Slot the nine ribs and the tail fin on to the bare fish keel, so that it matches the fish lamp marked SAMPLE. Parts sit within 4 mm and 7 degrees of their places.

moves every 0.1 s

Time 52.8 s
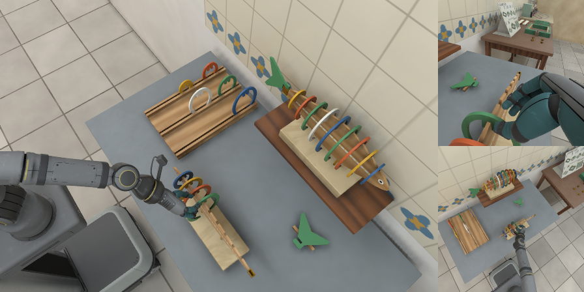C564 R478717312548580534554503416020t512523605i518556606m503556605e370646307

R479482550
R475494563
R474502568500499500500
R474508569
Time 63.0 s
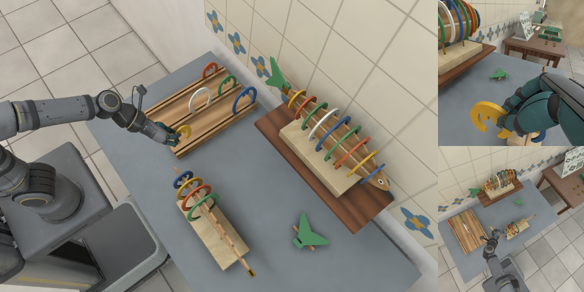C564 R464710360548580536559500419002t512532605i518546606m504548605e365643323

hold
hold
R501500501
Rt502508497i500496498
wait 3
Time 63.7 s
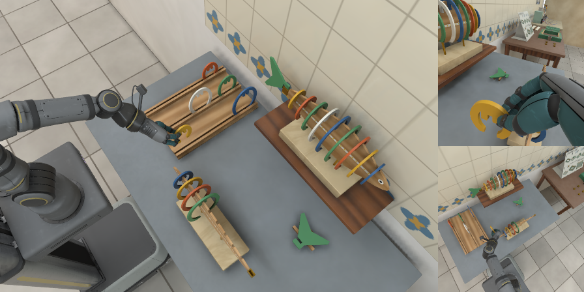C564 R464710360548580536559500419002t513532605i518547605m504548605e365643323

hold
B504499500
B515497500
B530494500
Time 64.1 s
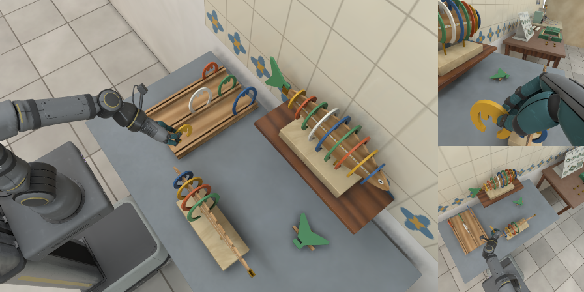C564 R466709361549579536559500419002t513533605i518547605m504548605e367643324

B543491500
R504502501 B552490501
B555489501
B552490500
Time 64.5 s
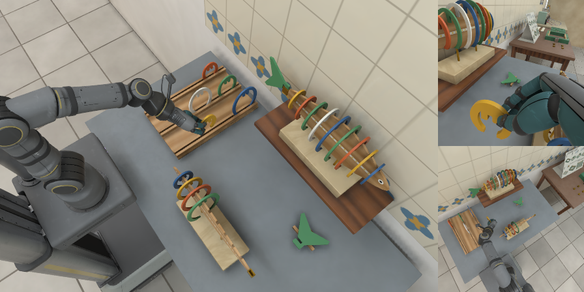C564 R486710371548580536559500420002t513533605i518547605m504548605e387643333

B543491500
B531494500
B515497500
hold
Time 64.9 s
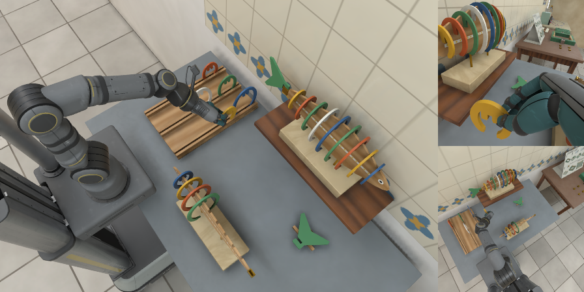C564 R500710377548580536559501419002t513533605i518547605m504548605e400643339

hold
hold
hold
hold
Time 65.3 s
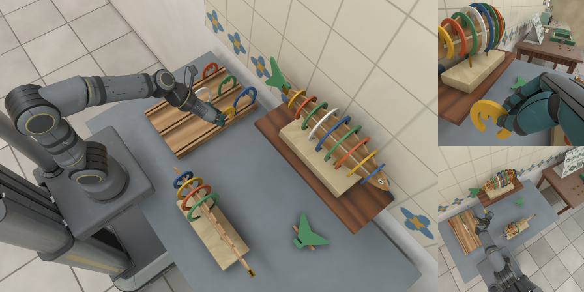C564 R498710376548580536559500419002t513533605i518547605m504548605e399643339

hold
R502499489
R503497478
R505495462
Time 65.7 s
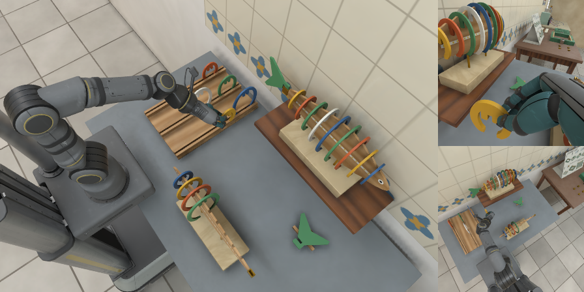C564 R499710374548580536559501419002t513533605i518547605m504548605e398643338

R505494450
R506494440
R506494435t502507498
R507495432
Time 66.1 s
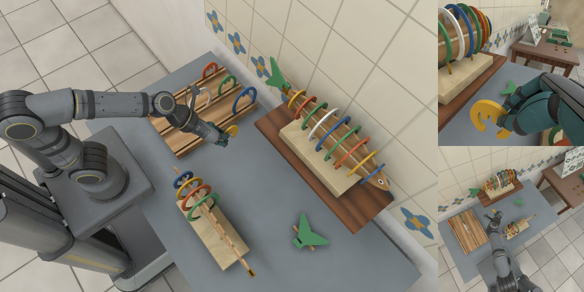C564 R500708356548580536559501420002t513532605i518547605m504548605e391644336

R507496431
R507497431
R507498431
R507499430
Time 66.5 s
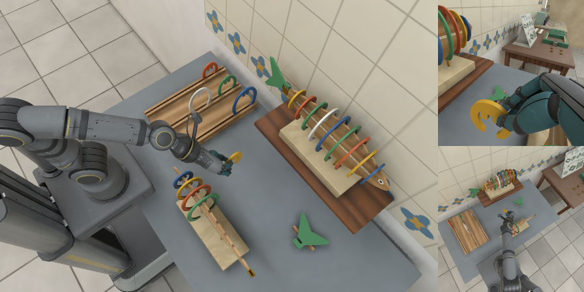C564 R502707334548579537560501420002t513532605i518547605m504548605e389644332

R507500430
R507502429499501500500
R507503429
R507504429e510507462
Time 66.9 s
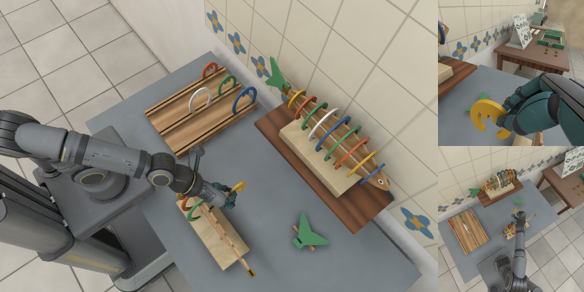C564 R505707311548579537560501420002t513532605i518547605m504548605e392645324

R507507429e508512453
R506511429e507518447
R506516431
R506521437
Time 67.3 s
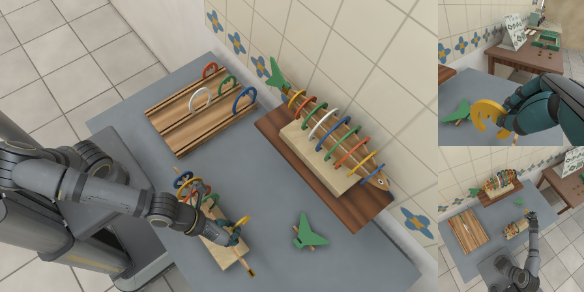C564 R507709288549579537560500420002t513532605i518547605m504548605e394650308

R505525446
R504526461
R503524475
R502516488
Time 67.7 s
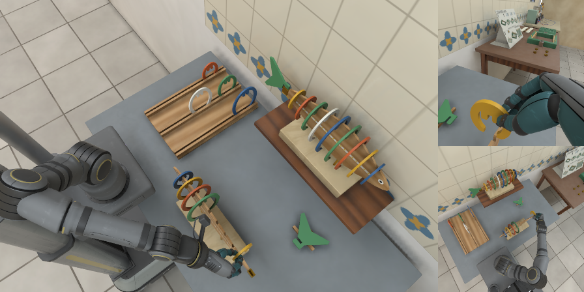C564 R508717273548580536559501420002t513532605i518547605m504548605e397656297

hold
hold
hold
hold
hold
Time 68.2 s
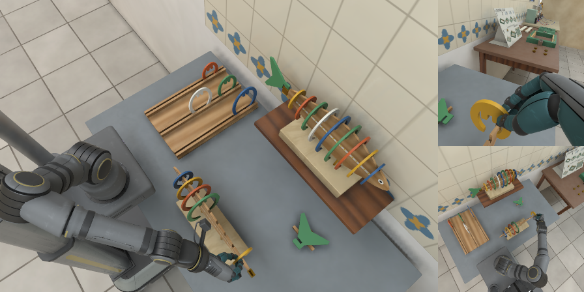C564 R508719272549580536559500419002t513532605i518547605m504548605e397657296

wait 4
R500505502501501500500
R499512503501503500500
R499525503
R500535502
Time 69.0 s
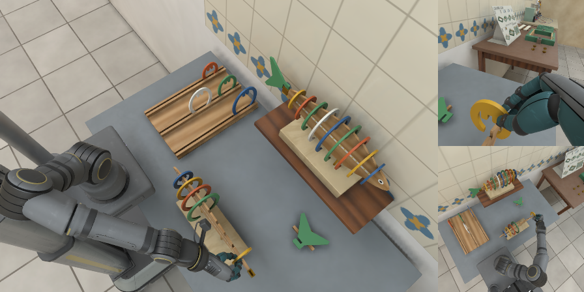C564 R508722272549579536557501418002t513532605i518547605m504548605e399655298

R500537501
R501532500
R500526501
R500520501
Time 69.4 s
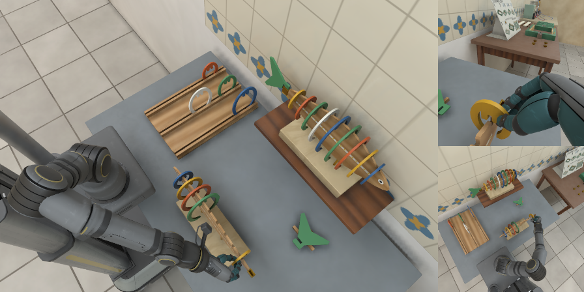C564 R508734272550579535557501418002t513532605i518547605m504548605e407654299

R500513501
hold
hold
R501501501500500500500
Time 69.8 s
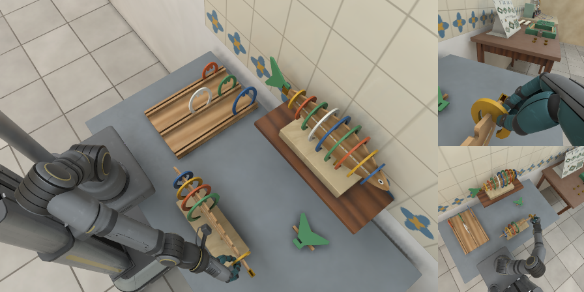C564 R508737272550579535557501418002t514533605i518547605m504548605e410654300

hold
hold
R501502500500499500500
R501504500500497500500
R501506500499496501500
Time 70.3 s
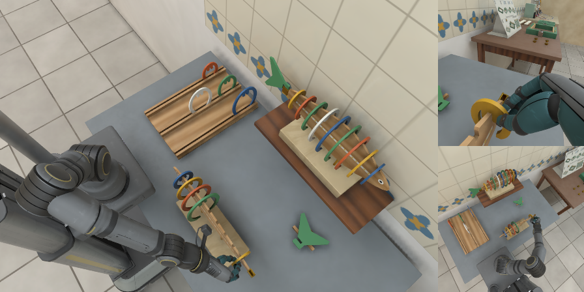C564 R508737272549579536558501418002t514533605i518547605m504548605e409655299

R501506500499496501500t500506498
hold
R501502501500498500500t500505499i500496499
Rt500502500i500499500m500499500
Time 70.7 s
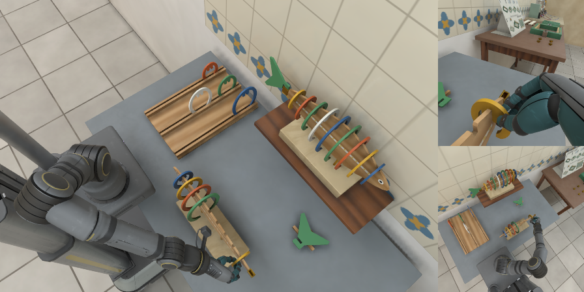C564 R508739272547580537561501420003t513532605i518547605m504548605e408657296

Rt501500500i500501500m500501500
Rt500499500i500501500m500502500
Rt500498500i500502500m500502500
Rt500497500i500502500m500503500
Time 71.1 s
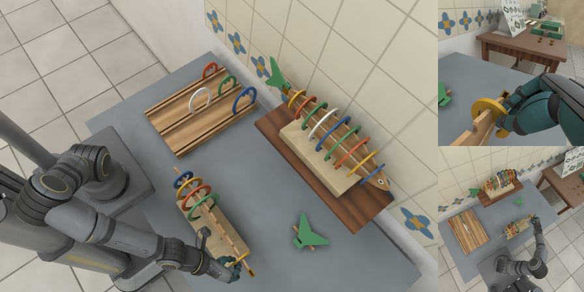C564 R508739272547580538561501421006t513531605i518549606m504549605e408657295

Rt500496500i500504500m500503500
Ri500503500m500501500
Rm500501500
Rt500499499
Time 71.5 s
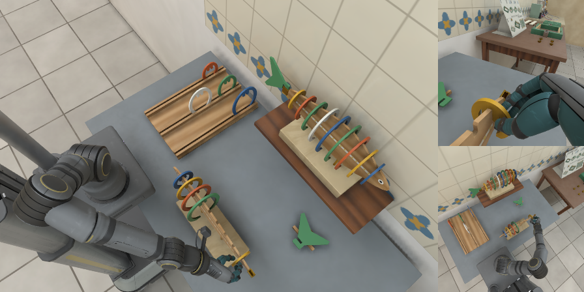C564 R508739272547580538561501421012t513527605i518552606m504552605e408657295

hold
hold
Ri499500500
hold
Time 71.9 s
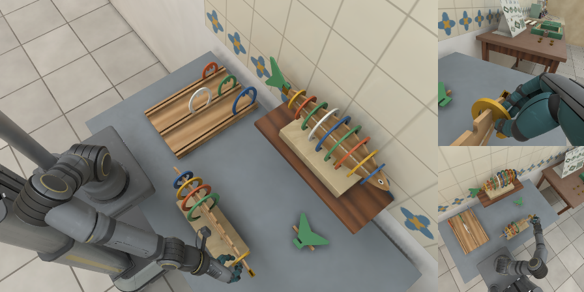C564 R508739272547580538561501421013t513527604i518552606m504552605e408657295

hold
R500491500
R499480499t499497500i500503499m500503500
R497467499t499495500i500504499m500504500e474503497
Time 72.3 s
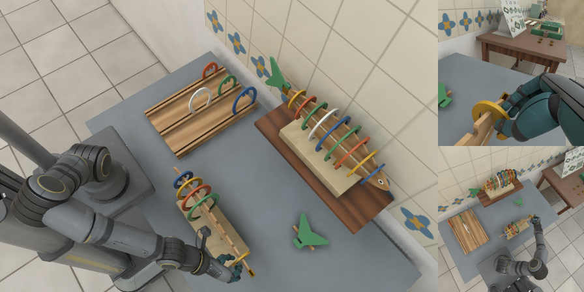C564 R508737272547580538561501421014t513526604i518553605m504553605e406658294

R497458502i500504500e471501500
R496450513m500502500
R495446526t500499500
R493448540
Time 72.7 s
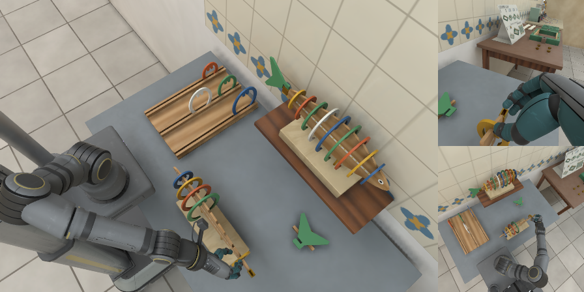C564 R506722275548580537561501421022t512522604i518557605m504556605e396657296

R492455552
R491465561
R491474567e483482544
R490482570e484485542
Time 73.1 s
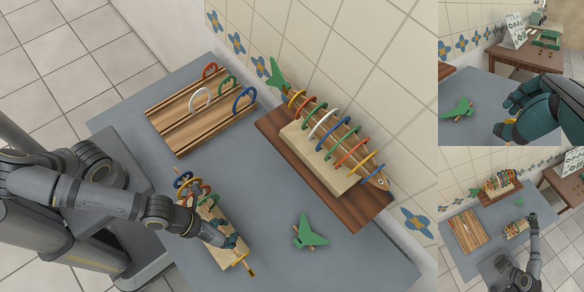C564 R503708293548580537561500421022t512522604i518557605m504556605e389650309

R490488572e485490537
R490493572e485494530
R490495572500500500500e487497525
R490498573
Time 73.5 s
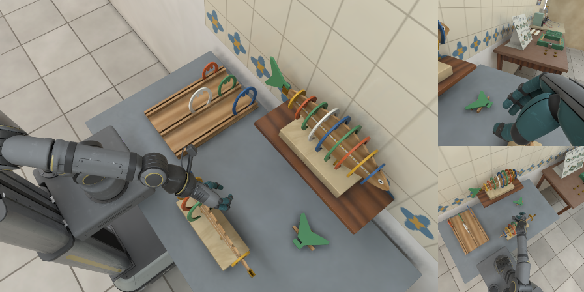C564 R500705316548580537561501420022t512522604i518557605m504556605e385647320

R490499573
R490502573
R490504572
R490506572
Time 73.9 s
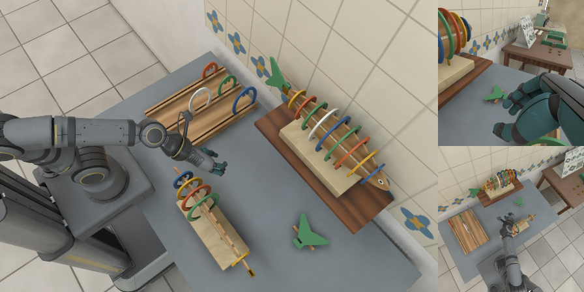C564 R496705340548580536560500420022t512522604i518557605m504556605e383647326

R491507572
R491508572
R491510572
R490512571
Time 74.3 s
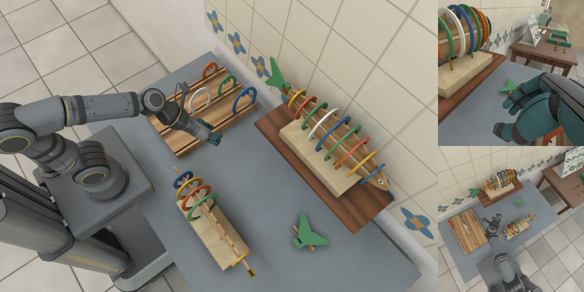C564 R493708363548580536560500420022t512522604i518557605m504556605e389644330

R490513571
R490514571
R490515571500500500500
R490517570
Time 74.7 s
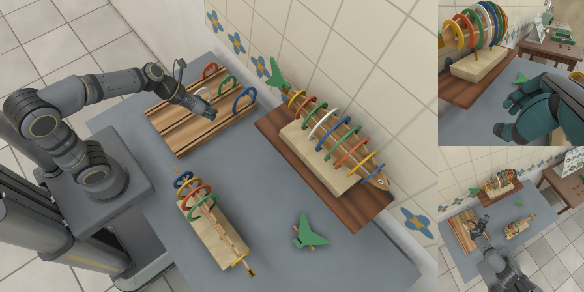C564 R490712386548580536560500420022t512522604i518557605m504556605e402642338

R490519570
R491520569
R491522568501500500500
R491523567
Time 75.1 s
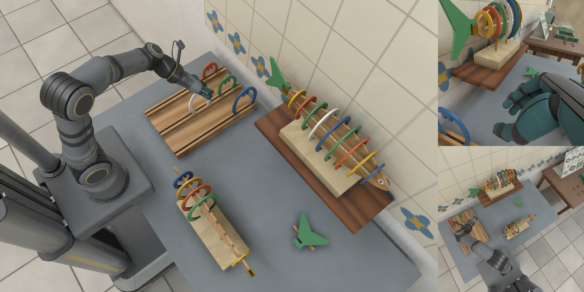C564 R487718409548580536560500420022t512522604i518557605m504556605e417645350

R490525567
R490527566
R491529565
R491532563500500500500
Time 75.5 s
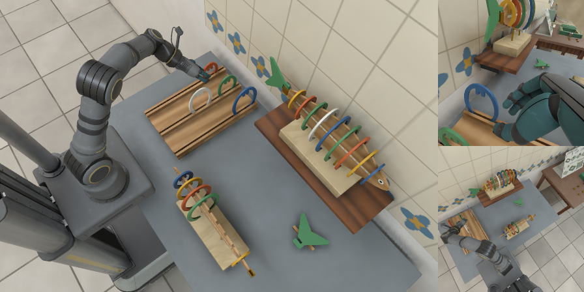C564 R483727431548580536560500420022t512522604i518557605m504556605e428655367

R492535561
R492539559
R492543555
R493546547
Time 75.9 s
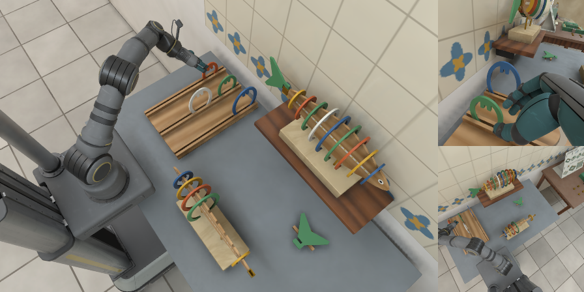C564 R480739451548580535559500419022t512522604i518557605m504556605e431671384

R495547537
R497541524
R499532514
R500519506
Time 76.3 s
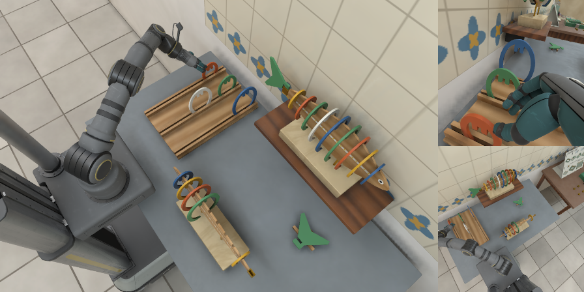C564 R479753461548580535559500420022t512522604i518557605m504556605e430687393

hold
R501503500
hold
hold
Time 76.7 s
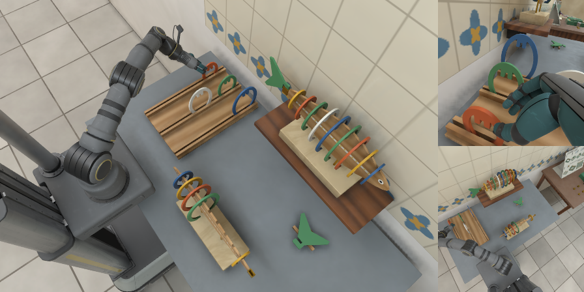C564 R479756462548580536560500420022t512522604i518557605m504556605e430689394

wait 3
R500499498
R500499497
hold
hold
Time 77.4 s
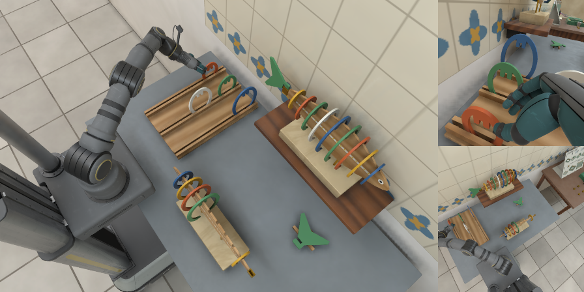C564 R479756462548580536560500420022t512522604i518557605m504556605e430688393

hold
R504505501t500502500i500497500m500498500
R507510504501501500500i500498500m500499500
R509513505t501506499i500496499m500498500
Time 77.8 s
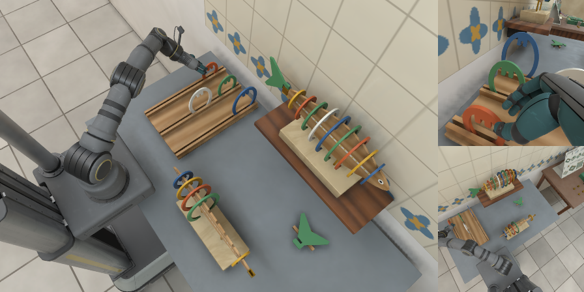C564 R480758462548580536559500420019t512524604i518555605m504555605e430690394

R509513505t500501500i500499500m499500500
R507510504t500503500i500497500m500499500
R505507502t500499500i500499500m500498500
R503503501t500501500m500499500
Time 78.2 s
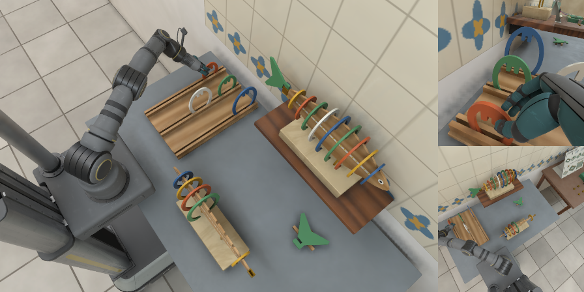C564 R482761464549580536559500419015t513526604i518552605m504554605e430695395

Rt500505499i500497499m500498499
Rt500500501i500499500m500499500
Rt500502500i500498500m500499500
Rt500501501i500497501m500496501
Rt500504500
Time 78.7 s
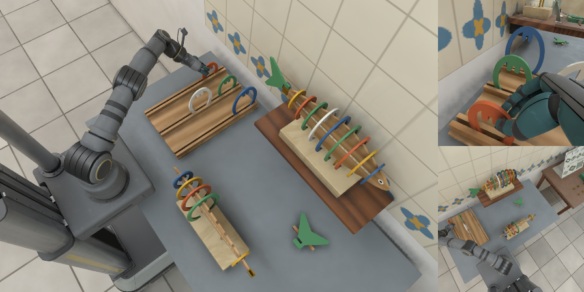C564 R482761464549580536559500419010t513528604i518550605m503552605e430696395

Rt500504500i500495500m500495500
Rt500505500i500494500m500494500
Rt500504500i500494500m500494500
Rt500501499i500498499m500499499
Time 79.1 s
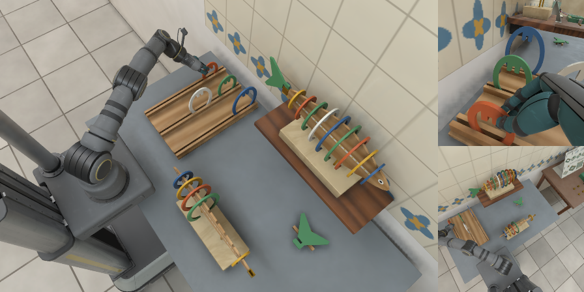C564 R482761464549580536559500419003t513530605i518546606m503546606e430695395

Rt500506498i500496498m500499499
Rt501508497i500496497m500499498
Ri500498498
hold
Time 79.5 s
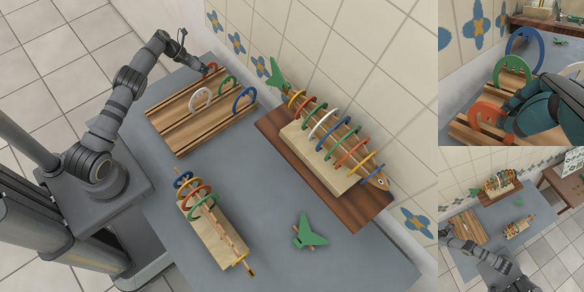C564 R482761464549580536559500419003t513531604i518545606m503546605e430696395

Ri499496498
hold
hold
R501490499
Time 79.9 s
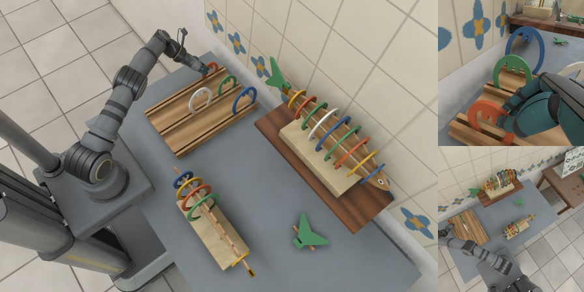C564 R482761464549580536559500419003t513531604i517546605m503547605e430696395

R501479499
R501468499
R500462498
R501452492
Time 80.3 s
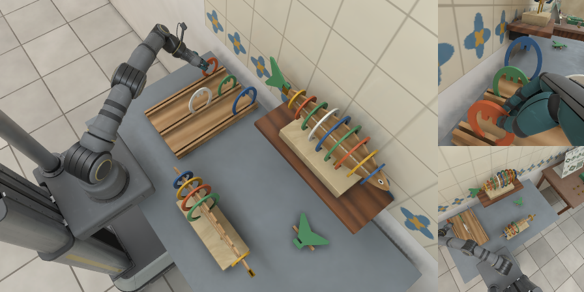C564 R482753464549580536559500419002t513531604i517546605m503547605e430690394

R502444485
R504440472
R505441462
R506447451
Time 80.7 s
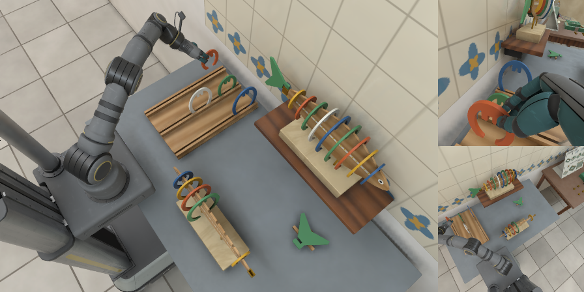C564 R483735457548580536559501419002t513531604i517546605m503547605e431675386

R506452444
R507459439499500500500
R507463436
R508468433
